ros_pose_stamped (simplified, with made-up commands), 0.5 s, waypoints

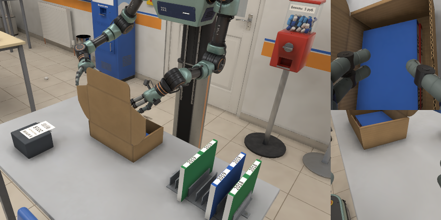R 431 -298 137, 39 84 -38, 91 -41 4, 126, tips 0 -75 146, 12 74 147, -12 74 147. L 502 86 133, 43 -57 -70, -85 0 -52, 43, tips 0 34 145, 12 -27 146, -12 -27 147. Base. Camera 1245 815 732, -70 -52 -49, -62 78 6
right_pose: {position: {x: 0.4312, y: -0.2984, z: 0.1366}, orientation: {x: -0.692, y: -0.461, z: -0.475, w: 0.287}}
right_gripper: {position: 0.1261}
right_thumb: {thumb_x: 0.0000, thumb_y: -0.0749, thumb_z: 0.1456}
right_index: {index_x: 0.0115, index_y: 0.0736, index_z: 0.1467}
right_middle: {middle_x: -0.0115, middle_y: 0.0736, middle_z: 0.1467}
left_pose: {position: {x: 0.5024, y: 0.0863, z: 0.1328}, orientation: {x: 0.592, y: -0.706, z: 0.388, w: 0.020}}
left_gripper: {position: 0.0435}
left_thumb: {thumb_x: 0.0000, thumb_y: 0.0339, thumb_z: 0.1454}
left_index: {index_x: 0.0115, index_y: -0.0266, index_z: 0.1462}
left_middle: {middle_x: -0.0115, middle_y: -0.0267, middle_z: 0.1466}
base: {forward: 0.0000, left: 0.0000, turn_left: 0.000}

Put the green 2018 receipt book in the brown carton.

right_pose: {position: {x: 0.4315, y: -0.2984, z: 0.1365}, orientation: {x: -0.693, y: -0.461, z: -0.475, w: 0.286}}
left_pose: {position: {x: 0.4991, y: 0.1687, z: 0.1628}, orientation: {x: 0.682, y: -0.618, z: 0.390, w: 0.020}}
left_gripper: {position: 0.0381}
left_thumb: {thumb_x: 0.0000, thumb_y: 0.0288, thumb_z: 0.1455}
left_index: {index_x: 0.0115, index_y: -0.0268, index_z: 0.1462}
left_middle: {middle_x: -0.0115, middle_y: -0.0269, middle_z: 0.1466}
base: {forward: 0.0000, left: -0.0001, turn_left: 0.000}
